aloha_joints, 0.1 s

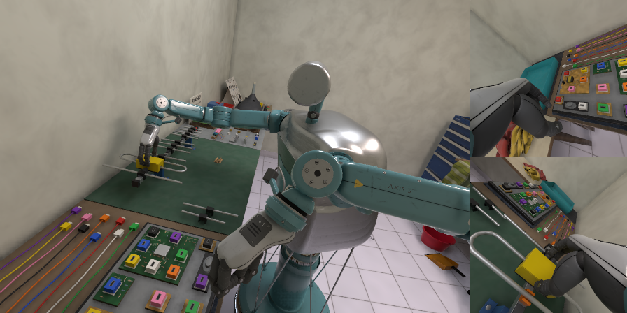R joints 93 21 -60 52 93 -80 -48, 662 -132 905, -1 -1 -100, 27 96 -1, 44, tips 14 17 124, 24 75 125, 6 76 125. L joints 61 120 -33 131 86 -68 58, 385 471 1017, 0 0 -100, -86 -50 0, 21, tips 15 -22 124, 15 -72 125, 7 -43 74. Torso joints 192. Base. Camera 451 733 1376, -12 -89 -44, -99 7 14
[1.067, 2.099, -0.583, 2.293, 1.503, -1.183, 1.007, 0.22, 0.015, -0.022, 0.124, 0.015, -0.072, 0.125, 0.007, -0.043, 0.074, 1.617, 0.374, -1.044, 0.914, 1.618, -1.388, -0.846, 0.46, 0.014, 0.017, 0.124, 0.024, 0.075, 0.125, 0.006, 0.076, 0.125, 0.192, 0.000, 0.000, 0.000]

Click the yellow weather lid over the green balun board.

[1.069, 2.100, -0.585, 2.295, 1.503, -1.182, 1.007, 0.21, 0.015, -0.022, 0.124, 0.015, -0.072, 0.126, 0.007, -0.043, 0.074, 1.623, 0.374, -1.043, 0.916, 1.616, -1.394, -0.841, 0.31, 0.015, 0.024, 0.123, 0.024, 0.072, 0.125, 0.007, 0.071, 0.125, 0.192, 0.000, 0.000, 0.000]
